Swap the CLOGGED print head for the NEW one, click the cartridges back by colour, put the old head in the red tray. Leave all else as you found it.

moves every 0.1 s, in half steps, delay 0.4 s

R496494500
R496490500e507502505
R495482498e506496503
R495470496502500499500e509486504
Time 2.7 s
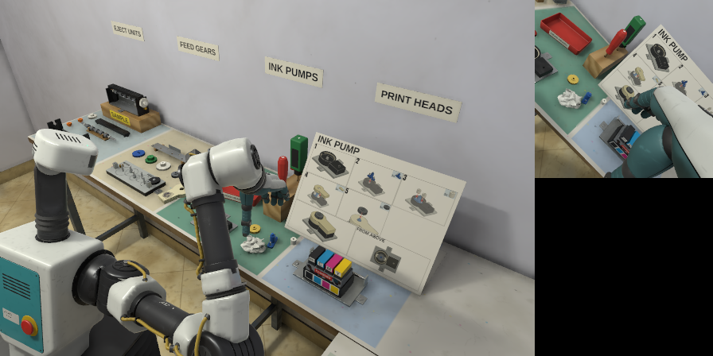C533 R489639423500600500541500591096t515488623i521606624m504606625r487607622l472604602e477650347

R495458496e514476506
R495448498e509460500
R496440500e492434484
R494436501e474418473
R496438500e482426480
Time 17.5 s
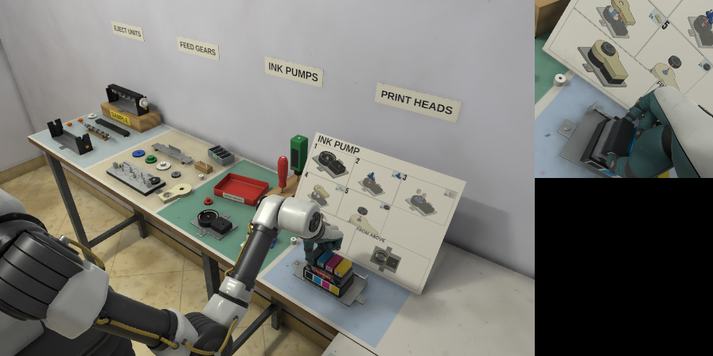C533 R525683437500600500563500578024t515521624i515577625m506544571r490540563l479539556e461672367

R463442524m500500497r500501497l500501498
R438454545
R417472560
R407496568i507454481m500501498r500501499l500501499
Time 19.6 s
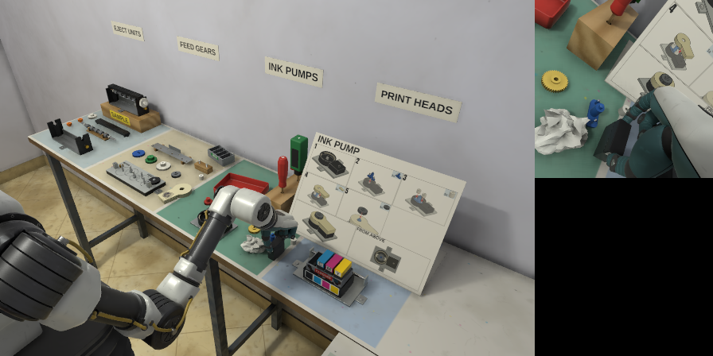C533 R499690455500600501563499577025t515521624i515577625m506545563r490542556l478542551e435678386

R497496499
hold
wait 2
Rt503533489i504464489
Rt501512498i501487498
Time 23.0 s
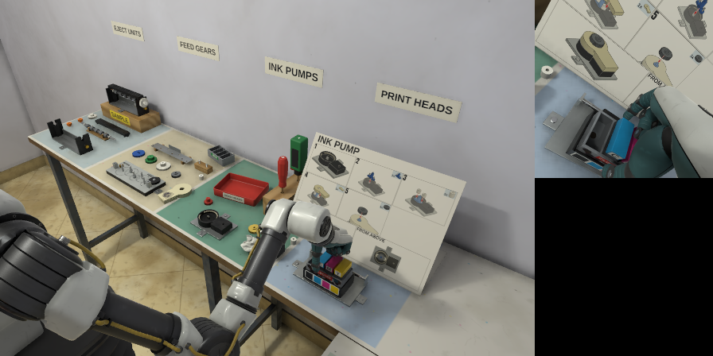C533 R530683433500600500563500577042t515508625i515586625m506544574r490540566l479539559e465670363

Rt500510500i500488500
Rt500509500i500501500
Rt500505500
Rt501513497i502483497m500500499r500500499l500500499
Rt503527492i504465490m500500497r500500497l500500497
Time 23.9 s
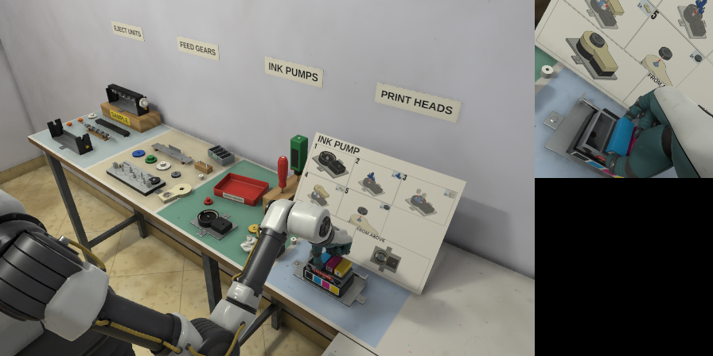C533 R530683433500600500563500577026t515520624i515578625m506544574r490540566l479539559e465670363

R496450500m500500497r500500497l500500498
R486440508t504541483m500500497r500500497l500500498
R469444523
R447452544m500500497r500501497l500501498
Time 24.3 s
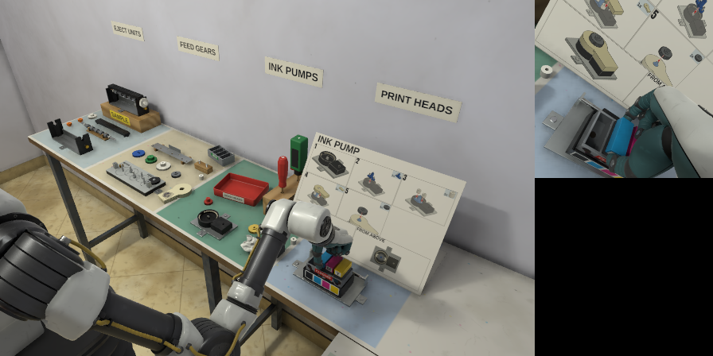C533 R530683433499600499563501577024t515521624i515577625m506544570r490540562l479540555e466669363

R427468562
R415496570
R414518569m500501498r500501499l500501499
R430546556
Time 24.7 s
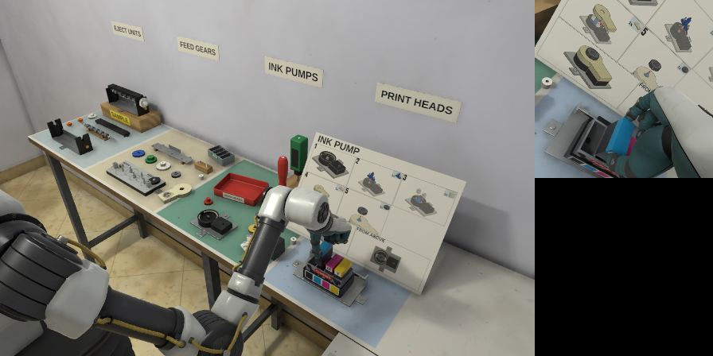C533 R528674435500600500563500577024t516521624i514577625m506544566r490540559l479540553e466668367

R458574532
R482586512r499501499
R496574500
R497550499
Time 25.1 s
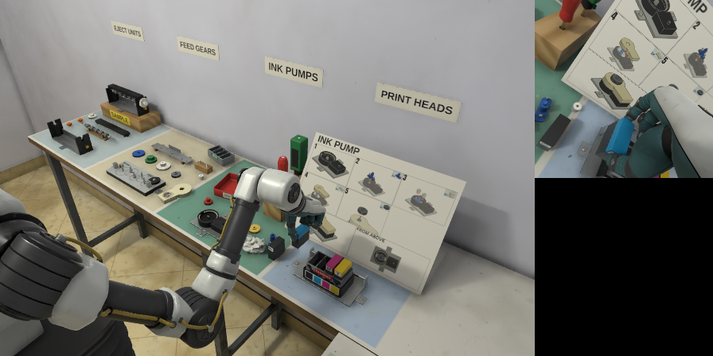C533 R511673449500600500563500577025t516521624i514577625m506544564r490541557l478541552e449672386

R497530499
R496514500
hold
hold
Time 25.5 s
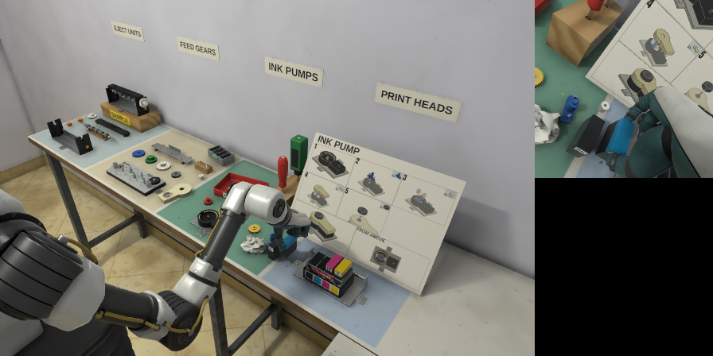C533 R507688451500600500563500577025t516521624i514577625m506545563r490542556l478542551e443677382

hold
hold
Rt502532489i505463488
Rt500511498i501487498
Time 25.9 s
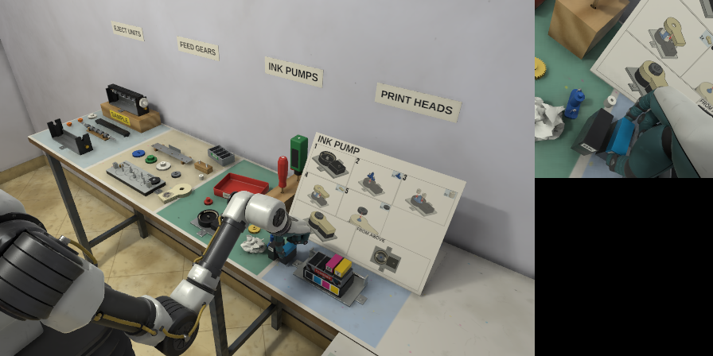C533 R507691451500600500563500577025t515521624i514577625m506545563r489542556l478542551e443678382

Rt500499500i501501500
Rt500498500i501504500
Rt500496499i501506500
Rt500485499i501513500m500499505r500500503l501498502
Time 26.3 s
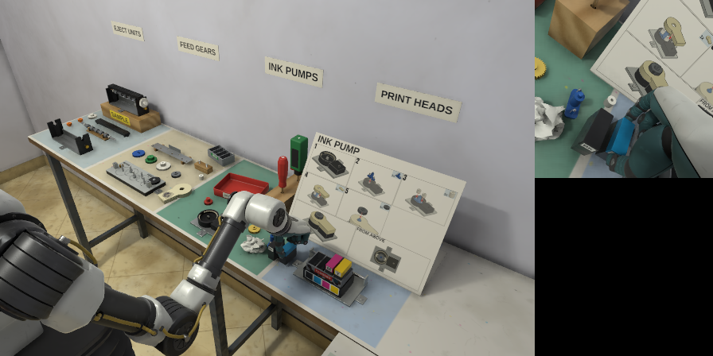C533 R507691451500600500563500577025t515520624i513576625m506545563r489542556l478542551e443678382

Rt500487500i501510500m500500506r500499504l501497503
Rt500492500i500503500m500500506r500500505l501498504
R498494501t500500501i500497500m500500506r500500504
R498478501m500499505r500500504l500501504
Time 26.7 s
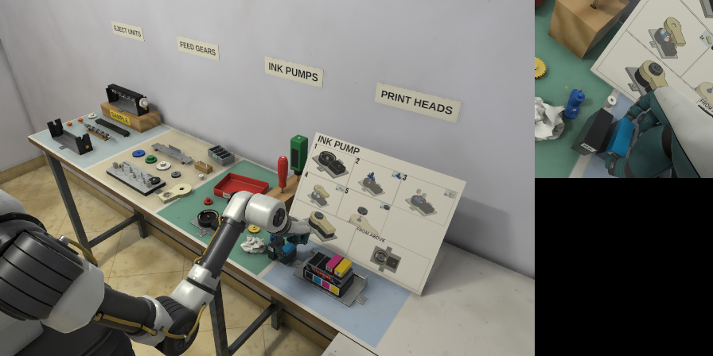C533 R507691451500600500563500577032t515517624i514582625m506545563r489542556l478542551e443678382

R499456498m500499504r500500502
R505426493t500501500r500500502l500500503
R516410483r500500502
R543420461
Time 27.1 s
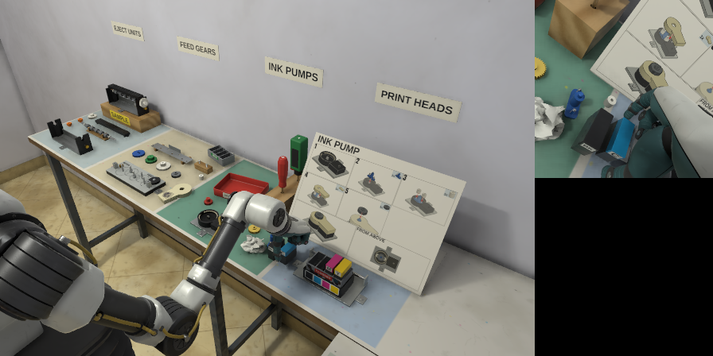C533 R507691451500600500563500577044t515506624i515587625m506544571r490542562l479539555e443677382

R570446440r500499501l501500501
R587474424
R591488420r500499501
R589498421
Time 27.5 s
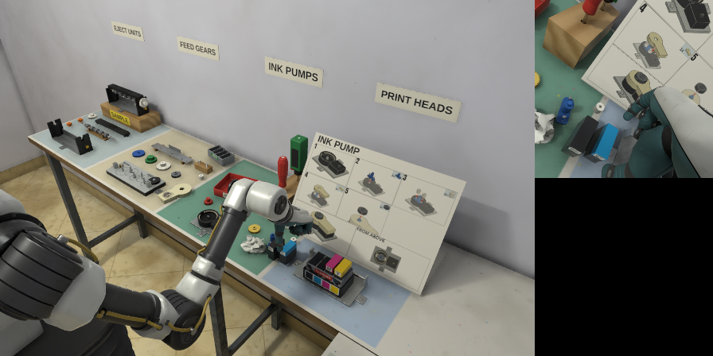C533 R510678449500600500563500577042t515508625i515587625m506543574r490542565l478539559e451673383

R585506425
R565526443
R540542465
R515546485
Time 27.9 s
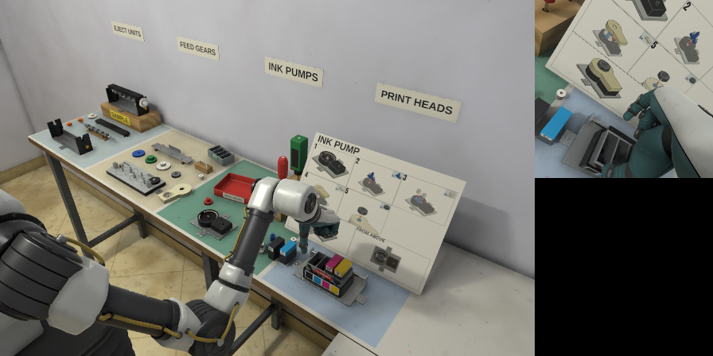C533 R527673435500600500563500577042t515508625i515587625m506543574r490541566l479539560e468667366

R503532496
R496516500
hold
R497498499
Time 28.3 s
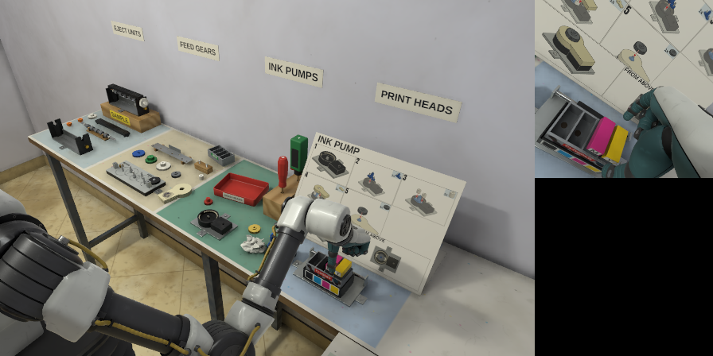C533 R539680426499600500563501577042t515508625i515587625m506543574r490540566l479539560e472664356

hold
hold
Rt500511500i500487500
hold
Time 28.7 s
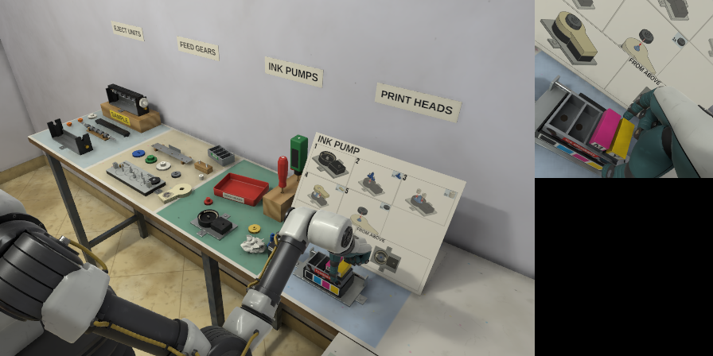C533 R539683426500600500563500577042t515508625i515587625m506543574r490540566l479539560e471665355

Rt500510500i500488500
Rt500509500i500501500
Rt500498500i501498500
Rt501514497i502482497m500500499r500500499l500500499
Rt503529491i505465490m500500497r500500497l500500497
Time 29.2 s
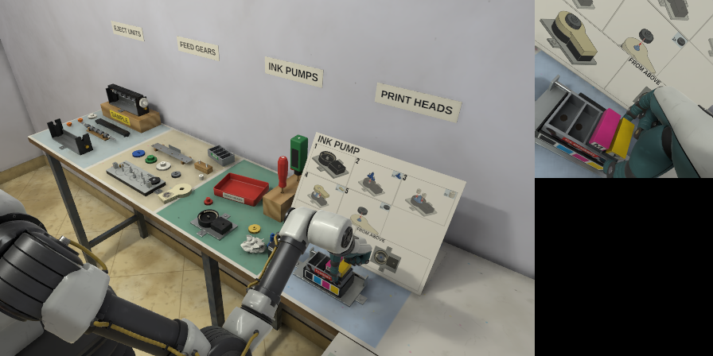C533 R540683426500600500563500577029t515517625i515578625m506543574r490540566l479539560e471665356

Rt504541484i506455482
R497490499i506457482m500500497r500500497
R496480500t503542483i505455480m500500497r500500497l501501498
R496464500m500500497l501501498
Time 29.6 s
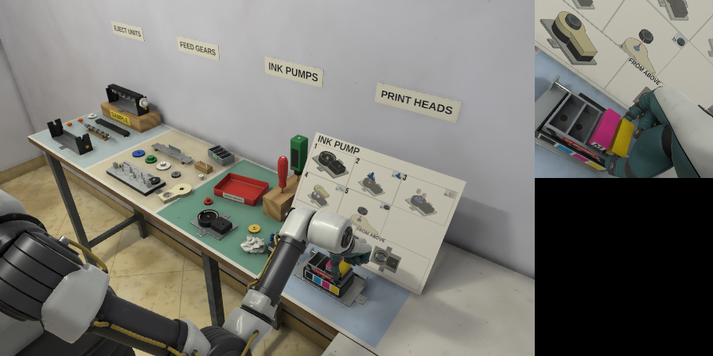C533 R540683426500600500563500577027t515519625i515578626m506543574r490540566l479539559e471665355

R497446499m500500497r500500497l501501498
R510436490m500500497l500500498
R537446480t505541484m500500497r500501497l500500498
R570456465
